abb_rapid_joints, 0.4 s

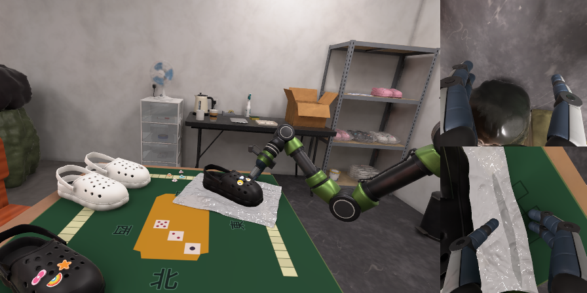R joints 41 31 101 48 -108 94, 584 -533 773, 38 -21 -90, -48 -88 0, 50, tips 0 -34 146, 12 33 147, -12 33 147. L joints 0 26 45 0 -99 0, 564 221 372, 20 0 -98, -98 0 -20, 126, tips 0 75 145, 12 -74 147, -12 -74 147. Torso joints 336. Camera 777 384 1192, -6 -95 -29, -100 3 8
T_ROB_R: MoveAbsJ [40.7,30.5,101.4,47.6,-108.4,93.8], vmax, fine, tool0;
T_ROB_R: g_MoveTo 50.1;
T_ROB_R: Set_thumb [0.0,-34.4,145.9];
T_ROB_R: Set_index [11.5,32.7,146.6];
T_ROB_R: Set_middle [-11.5,32.9,146.7];
T_ROB_L: MoveAbsJ [0.0,25.6,44.9,0.0,-98.6,0.0], vmax, fine, tool0;
T_ROB_L: g_MoveTo 126.1;
T_ROB_L: Set_thumb [0.0,75.2,145.4];
T_ROB_L: Set_index [11.5,-74.1,146.5];
T_ROB_L: Set_middle [-11.5,-74.1,146.5];
Set_torso [336.0];

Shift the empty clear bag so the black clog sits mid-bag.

T_ROB_R: MoveAbsJ [40.6,30.3,101.6,47.3,-108.1,94.1], vmax, fine, tool0;
T_ROB_R: g_MoveTo 34.5;
T_ROB_R: Set_thumb [0.0,-24.4,146.0];
T_ROB_R: Set_index [11.5,24.6,146.6];
T_ROB_R: Set_middle [-11.5,26.8,146.8];
